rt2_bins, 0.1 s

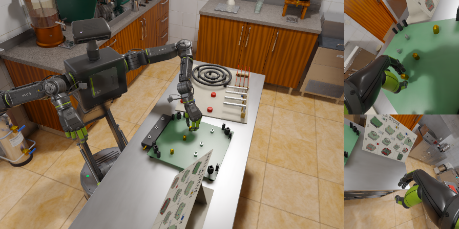R 440 -288 1166, 0 0 -100, 100 0 0, 28, tips 16 25 124, 24 69 125, 7 69 125, -10 41 66, -22 39 60. L 515 276 949, -1 0 -100, -99 11 1, 25, tips 15 -26 124, 24 -67 125, 7 -67 125, -10 -40 66, -21 -39 59. Base. Camera 1245 -494 1948, -57 49 -65, 63 77 3

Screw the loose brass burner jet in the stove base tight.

0 128 128 128 128 128 128 181 128 128 128 128 128 128 128 128 128 128 128 128 128 128 128 128 128 128 128 129 167 188 128 128 128 128 128 128 128 128 128 128 128 128 128 128 128 128 128 128
